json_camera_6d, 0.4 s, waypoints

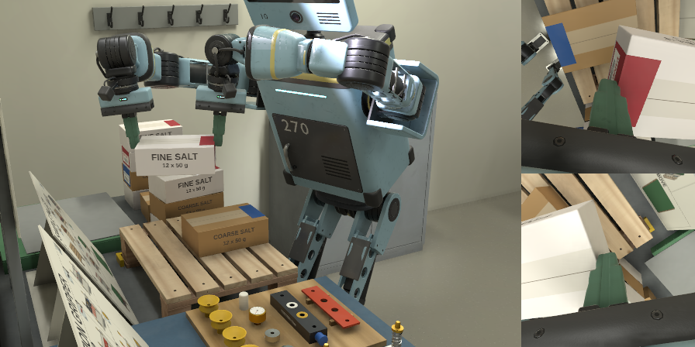R -290 -71 1350, 12 95 30, -99 12 4, 0. L -99 -77 1356, -10 95 31, -100 -9 -4, 0. Base. Camera 1453, -1 -95 -31
{"right": {"position": [-0.290, -0.071, 1.350], "rotation": [-0.007, 0.303, -0.953, -0.992, 0.115, 0.044], "gripper": 0.000}, "left": {"position": [-0.099, -0.077, 1.356], "rotation": [0.016, 0.308, -0.951, -0.995, -0.087, -0.044], "gripper": 0.000}, "base": [0.000, 0.000, 0.000]}

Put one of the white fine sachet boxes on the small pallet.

{"right": {"position": [-0.279, -0.074, 1.348], "rotation": [0.004, 0.298, -0.955, -0.988, 0.146, 0.041], "gripper": 0.000}, "left": {"position": [-0.105, -0.081, 1.356], "rotation": [0.014, 0.309, -0.951, -0.991, -0.120, -0.054], "gripper": 0.000}, "base": [0.000, -0.001, 0.012]}
